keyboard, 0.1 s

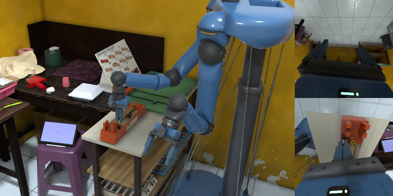R -129 812 1377, 0 100 0, -99 0 17, 5. L 50 734 960, -35 82 -44, 78 0 -62, 94. Base. Camera 932, 1 45 89, 100 -2 0

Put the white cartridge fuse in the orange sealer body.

R> f3
